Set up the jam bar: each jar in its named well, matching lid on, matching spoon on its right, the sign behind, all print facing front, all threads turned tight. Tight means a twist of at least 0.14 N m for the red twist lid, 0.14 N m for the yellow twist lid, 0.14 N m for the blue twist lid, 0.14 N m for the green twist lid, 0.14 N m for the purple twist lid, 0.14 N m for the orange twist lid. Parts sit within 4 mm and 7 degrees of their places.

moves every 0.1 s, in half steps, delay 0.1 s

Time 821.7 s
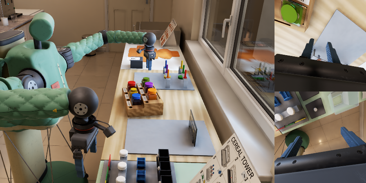C525 R461637423500600500483500401110e334590427 L523664712501600500464501593035e431630797

L553494556502424500500
L553494556502424499500
L553494556500422498500e516492492
L553494556500422498500
L551492553500424498500
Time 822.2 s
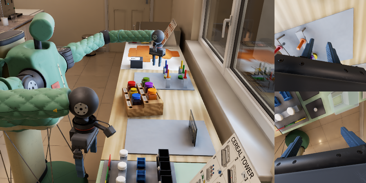C525 R461637423500600500483500401110e334590427 L538663727500600500411500545035e433629796

L553494556500424500500
L553494556500424500500
L553494556502422500500
L553494554502422499500e535490482
L553494556500424498500
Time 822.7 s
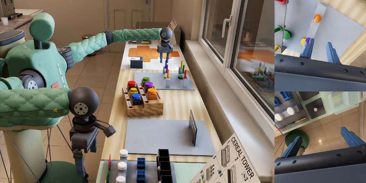C525 R461637423500600500483500401110e334590427 L553663742499600501403499474035e439629793

L553492556500422498500
L551494553500422500500
L553494556500422500500
L554492558502424499500e541490475
L556492558502428499500e544486471
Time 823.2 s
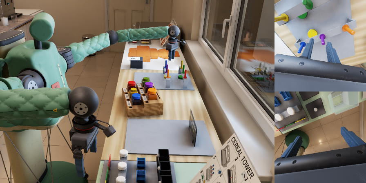C525 R461637423500600500483500401110e334590427 L568662757499600500446499416035e447627789

L561490564500432498500
L566494569500444500500
L573496573502458500500
L568502568502474499500
L553516554502488499500
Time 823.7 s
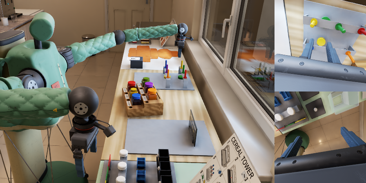C525 R461637423500600500483500401110e334589427 L586661776498600500496500400035e460625779

L532526536
L513526515
L501518504e509504490
L498508500
hold
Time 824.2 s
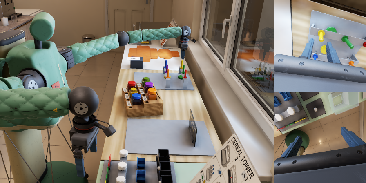C525 R461637423500600500483500401110e334590427 L593667783499600500499500400035e467625773

hold
hold
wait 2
L497496497
hold
hold
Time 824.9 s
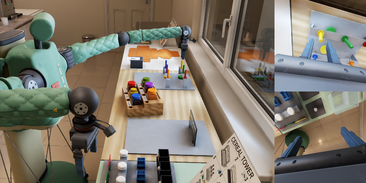C525 R461637423500600500483500401110e334590427 L593667782499600501498501400035e467625773

hold
L496506499
L497518497499500498500
L496530499
L496538501
L498532500
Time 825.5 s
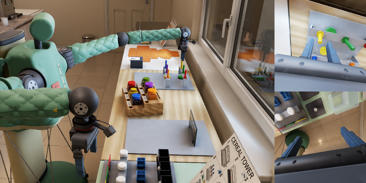C525 R461637423500600500483500401110e334590427 L592671782500600500498500400035e466627775

L498520500500500500464
L498506500
hold
hold
hold
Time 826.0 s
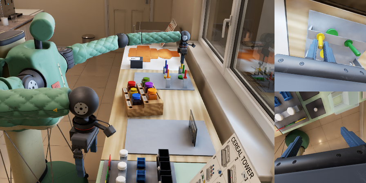C525 R461637423500600500483500401110e334590427 L592677782500600500498500400012e466629775

hold
L498494500
L498482500
L498464500
L496432499e514474485
L493404494e518464484
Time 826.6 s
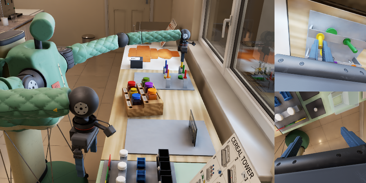C525 R461637423500600500483500401110e334590427 L592672782500600500498500400011e466628775

L479396476e503466495
L464400452e486470507
L443424429
L431442410500498502500
L423460402500496502500
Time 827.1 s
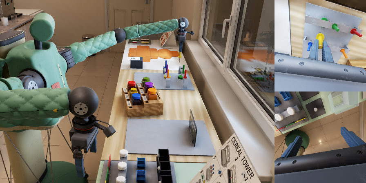C525 R461637423500600500483500401110e334590427 L583648770500600501499501400011e461620778

L421474399e465502525
L420482395498496501500e468500521
L419486392498494501500
L418492394498494501500
L420496395498496501500
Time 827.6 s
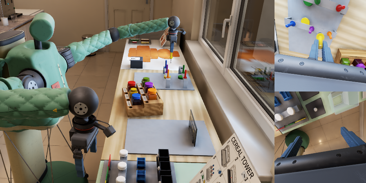C525 R461637423500600500483500401110e334590427 L562642742500600501503501400011e450621786

L420496395498496501500e490500506
L420496395498494501500e498496501
L418498394498494501500e502498499
L419498392e510498494
L420498395498496501500e514496491
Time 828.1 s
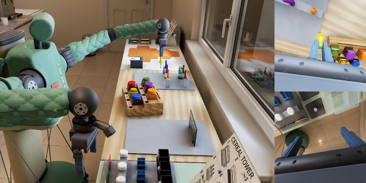C525 R461637423500600500483500401110e334590427 L540642713500600501508501400011e446621789

L420498395498494501500e522490485
L418498394500494502500
L416498394500494502500
L418500394
L419502392498496500500e542482471
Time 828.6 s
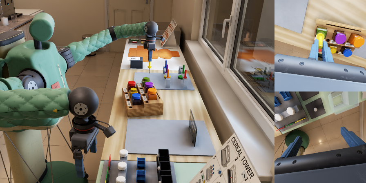C525 R461637423500600500483500401110e334590427 L519641684500600501513501401011e450619786

L420508397498494501500e545478465
L420512397e553482459
L423520400498498501500e559486450
L425530402e562488447
L428550407498498501500e562496445
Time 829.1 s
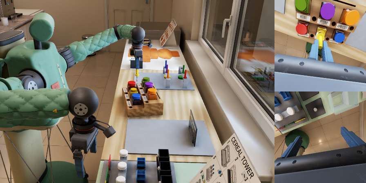C525 R461637422500600500483500401110e334590427 L498645656500600501516501401011e462614776

L438566424e555506449
L458576451
L482572479
L493556496
L496534501
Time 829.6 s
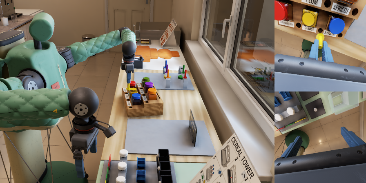C525 R461637423500600500483500401110e334589427 L487663642499600500517500401011e473616767

L498514501
hold
hold
hold
hold
L500498502
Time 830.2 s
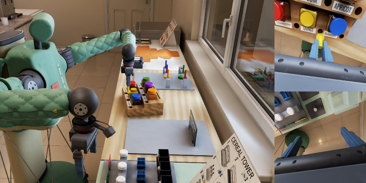C525 R461637422500600500483500401110e334590427 L487667642499600500517500401011e474619767

L501498502
hold
L499498504
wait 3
L500504502
L500510502
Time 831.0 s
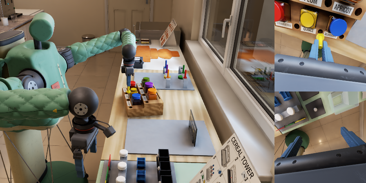C525 R461637423500600500483500401110e334590427 L487667642499600500517500401011e473619767

L500522502
L500532502
L500538502
L498540501e505512497
L497536503e506514493
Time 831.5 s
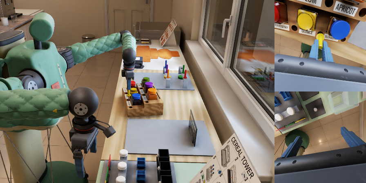C525 R461637423500600500483500401110e334590427 L487674642499600500517500401011e474623767

L498526501e505512497
L498518501e505510495
L498510501
L500502502
hold
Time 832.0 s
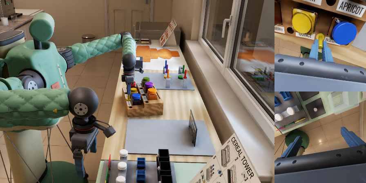C525 R461637422500600500483500401110e334589427 L487681642499600500517500401011e474625767

hold
hold
L500498502
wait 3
L498498501500500500517
hold
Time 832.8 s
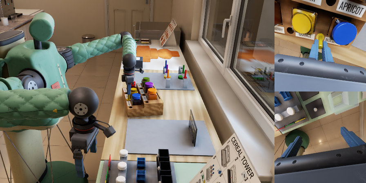C525 R461637423500600500483500401110e334590427 L487681642499600500517500401011e474625767

hold
hold
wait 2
L499494504
L499480504500500498500
L505462512
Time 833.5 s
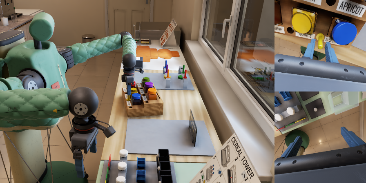C525 R461637423500600500483500401110e334590427 L487681642499600500517500401028e474625767

L520444529
L541438553500496500500
L562448578500490500500
L572466593500482500540e443500550
L576478596500472500540e446502545
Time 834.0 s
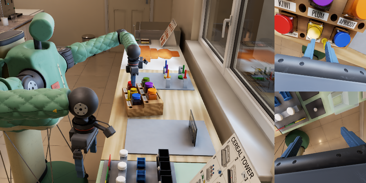C525 R461637423500600500483500401110e334589427 L496668653499600500520500402028e466622775

L574486594500464500540e454508536
L573492591500458498524e463508526
L571496591500454498500
L573496591500452498500
L571494591500452500500
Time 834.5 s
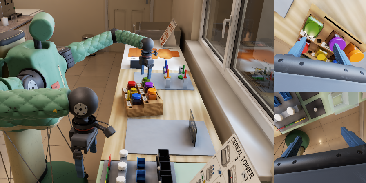C525 R461637422500600500483500401110e334590427 L517664678499600499552500415076e452624785

L573494591502450500500
L570496588502452499500
L573496591500452498500e493498504
L571496589500454498500
L571494591500452498500
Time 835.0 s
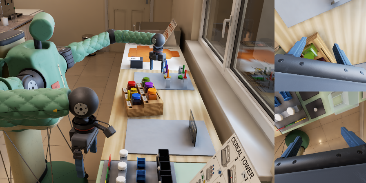C525 R461637423500600500483500401110e334590427 L537664702499600499585500447076e446625789

L570496588500452498500
L571496589502452499500
L570496586502454500500e522496487
L571496589500452500500e526494484
L572496587500454498500e527494482
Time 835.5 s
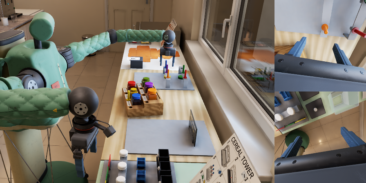C525 R461637423500600500483500401110e334589427 L557663727499600499599501490076e448625788

L572502587502456499500e537496476
L573506591502458499500e541500473
L577514592500466498500e547496468
L577526592500476498500
L574540587502486499500
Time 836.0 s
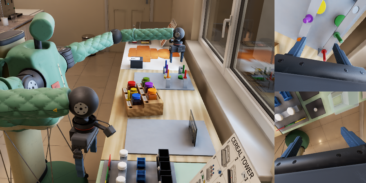C525 R461637423500600500483500401110e334590427 L577665752499600499596501530076e455624783

L562560576502492499500
L541584551
L523596526e525532479
L508590508e518528486
L500572500e511524490
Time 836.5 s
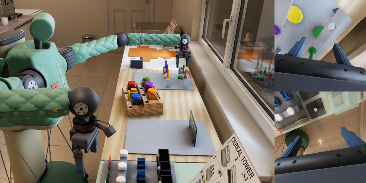C525 R461637423500600500483500401110e334590427 L591684769499600499593501537076e465629776

L496550499
L499526498
hold
hold
L498496500
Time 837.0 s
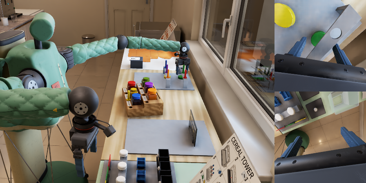C525 R461637423500600500483500401110e334590427 L592696769500600500593500537076e465633776

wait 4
L496496499
hold
L498496500
hold
L498496500
L498486500
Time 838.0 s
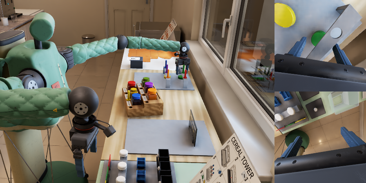C525 R461637423500600500483500401110e334590427 L592696769500600500593500537076e465633776

L498470500
L497444497
L494416492500500500486
L490394483500502500500e506466493
L484388474500504500500e503462495
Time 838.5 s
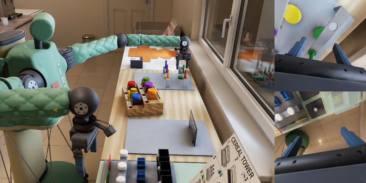C525 R461637423500600500483500401110e334590427 L591682768500600500593500536076e464630776

L479396466500506500500e501468496
L478418462500510500500e501476496
L480454464500508500500
L481488467
L485532476
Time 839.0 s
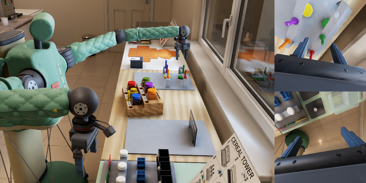C525 R461637423500600500483500401110e334590427 L586661759500600500595500531062e462622778

L491570486
L495598495
L497608497e507532497
L500500500500500500500
hold
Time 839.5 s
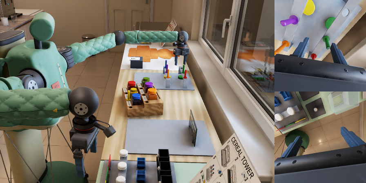C525 R461637423500600500483500401110e334590427 L584672756501600500595499531061e460626780

hold
hold
hold
L498486501
L498472501
L500462500500504502500
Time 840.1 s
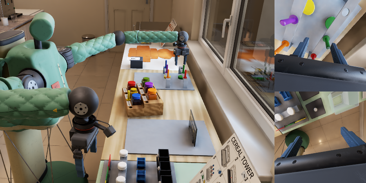C525 R461637423500600500483500401110e334590427 L585671756501600500595499531062e460626779

L504460499500512502500
L506472499500532500500
L506488499500554500474
L506498499500572500500e520498484
L506502499500586500500
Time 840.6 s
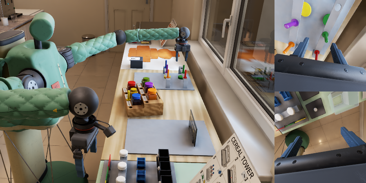C525 R461637423500600500483500401110e334590427 L586664756500600500600500508062e462624778

L506502501500592500500
L506500501500594500500e518500486
L506502501500592500500
L504502499500594500500
L504504499500592500500e518500486
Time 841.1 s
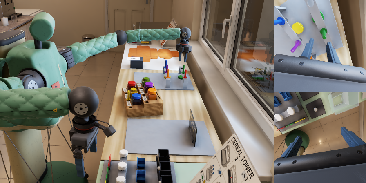C525 R461637423500600500483500401110e334590427 L589665756500600500572500430036e464624776

L506500499500586500500
L506498499500572500500
L504502499500556500500
L506504501500536500500
L508504502500516500500
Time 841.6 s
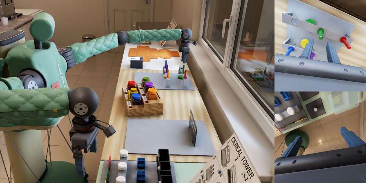C525 R461637423500600500483500401110e334590427 L591666755500600500506500400036e466625775

L504502501500506500500
L500498500
hold
hold
L496506501
L496518501
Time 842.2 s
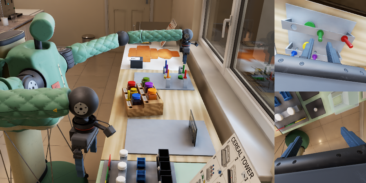C525 R461637423500600500483500401110e334590427 L592667755499600500498500400036e467625774

L498532501
L498540500e508510494
L498532500
L498518501500500500464
L498506501
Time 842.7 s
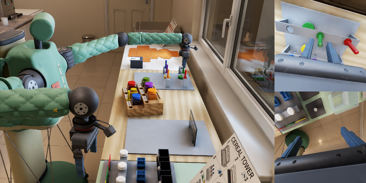C525 R461637423500600500483500401110e334590427 L592676755499600500498500400036e467627774

L498500500
hold
hold
hold
L498494501
L498482501
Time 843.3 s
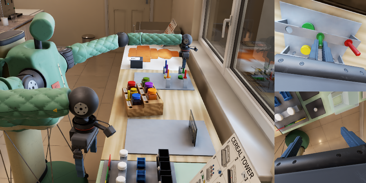C525 R461637423500600500483500401110e334590427 L592677755499600500498500400011e467628774

L498464501
L498432500
L495406495
L476396478e501466494
L455402456e488466505
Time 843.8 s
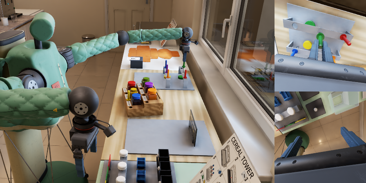C525 R461637423500600500483500401110e334590427 L591661754499600500498500400011e467624774

L433418437500498500500
L420440421498496500500
L412456413498494500500
L409466409498494501500e477496517
L407474408500494502500e478496515
